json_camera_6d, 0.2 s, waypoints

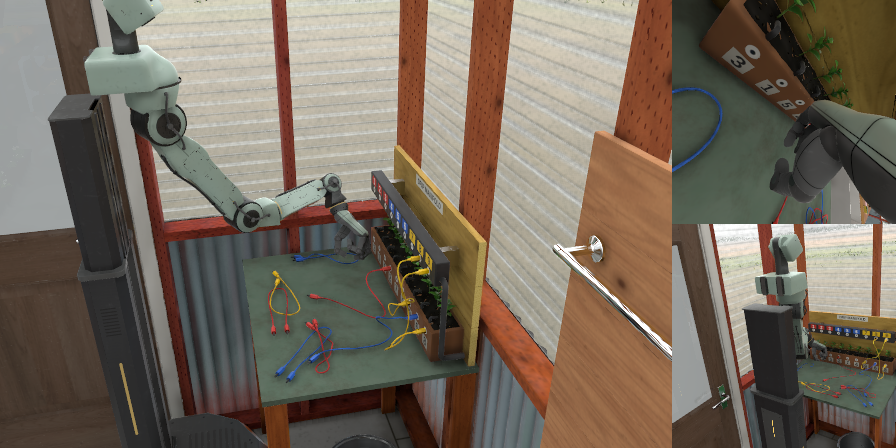R 46 120 2086, -23 97 2, 96 23 -14, 12, tips 22 34 129, 23 78 130, 8 52 89, -13 49 80. Base. Camera 1121, -2 -89 -45
{"arm": {"position": [0.046, 0.120, 2.086], "rotation": [0.143, 0.017, 0.990, 0.964, 0.226, -0.143], "gripper": 0.012, "thumb": [0.022, 0.034, 0.129], "index": [0.023, 0.078, 0.130], "middle": [0.008, 0.052, 0.089], "ring": [-0.013, 0.049, 0.080]}, "base": [0.000, 0.000, 0.000]}

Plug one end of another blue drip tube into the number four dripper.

{"arm": {"position": [0.023, 0.119, 2.105], "rotation": [-0.073, -0.112, 0.991, 0.936, 0.334, 0.107], "gripper": 0.012, "thumb": [0.022, 0.034, 0.129], "index": [0.023, 0.078, 0.130], "middle": [0.008, 0.052, 0.089], "ring": [-0.013, 0.049, 0.079]}, "base": [0.000, 0.000, 0.000]}
